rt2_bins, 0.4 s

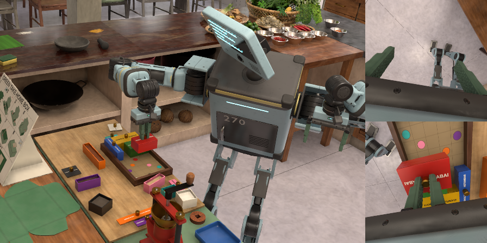R 349 -361 936, 0 -1 -100, 81 -58 0, 13. L 355 306 1104, 1 0 -100, 0 -100 0, 110. Base. Camera 1802 228 1875, -84 -25 -48, -33 94 9

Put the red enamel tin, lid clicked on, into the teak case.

0 128 129 116 127 129 127 254 128 128 128 128 128 128 0 128 128 128
